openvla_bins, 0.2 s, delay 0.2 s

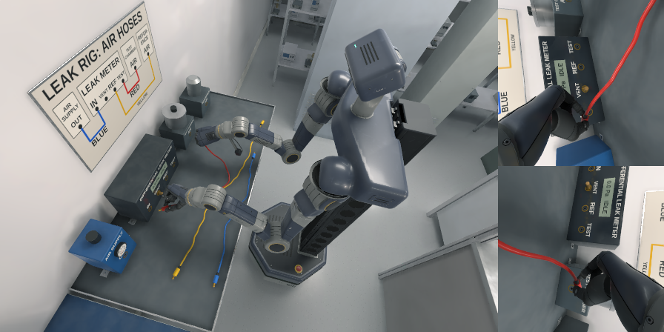R -220 -124 1114, -46 -15 87, -83 42 -37, 2, tips 15 34 124, 16 57 126, 6 45 63, -10 43 56, -22 42 51. L -305 150 908, -73 62 29, 44 75 -50, 2, tips 14 -34 124, 16 -56 125, 7 -45 63, -10 -42 56, -22 -41 51. Base. Camera 943, 9 -58 -81

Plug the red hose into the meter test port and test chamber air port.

131 120 130 129 113 105 0 128 128 128 128 128 128 128 128 128 128 128 128 128 128 128 137 99 146 126 144 149 0 128 128 128 128 128 128 128 128 128 128 128 128 128 128 128 128 128 128
